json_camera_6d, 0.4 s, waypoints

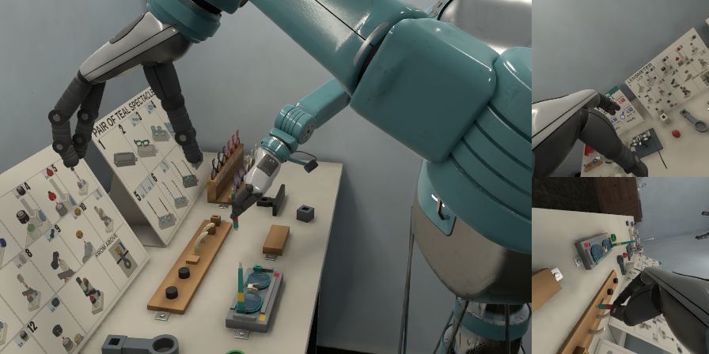R -62 72 1065, -58 71 39, -21 33 -92, 0, tips 15 40 123, 16 54 125, 6 45 63. L -131 -26 510, -1 91 41, 100 2 -3, 96, tips 15 12 123, 21 -106 124, 4 -106 125. Base. Camera 1361, 1 -91 -41
{"right": {"position": [-0.062, 0.072, 1.065], "rotation": [0.785, 0.618, 0.047, -0.205, 0.331, -0.921], "gripper": 0.000, "thumb": [0.015, 0.040, 0.123], "index": [0.016, 0.054, 0.125], "middle": [0.006, 0.045, 0.063]}, "left": {"position": [-0.131, -0.026, 0.510], "rotation": [0.035, -0.405, 0.914, 0.999, 0.019, -0.030], "gripper": 0.096, "thumb": [0.015, 0.012, 0.123], "index": [0.021, -0.106, 0.124], "middle": [0.004, -0.106, 0.125]}, "base": [0.000, 0.000, 0.000]}

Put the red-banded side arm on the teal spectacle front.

{"right": {"position": [-0.022, 0.110, 0.991], "rotation": [0.793, 0.608, 0.048, -0.209, 0.345, -0.915], "gripper": 0.000, "thumb": [0.017, 0.049, 0.120], "index": [0.017, 0.045, 0.122], "middle": [0.006, 0.045, 0.063]}, "left": {"position": [-0.131, -0.026, 0.510], "rotation": [0.035, -0.405, 0.914, 0.999, 0.020, -0.030], "gripper": 0.096, "thumb": [0.015, 0.012, 0.123], "index": [0.021, -0.106, 0.124], "middle": [0.004, -0.106, 0.125]}, "base": [0.000, 0.000, 0.000]}
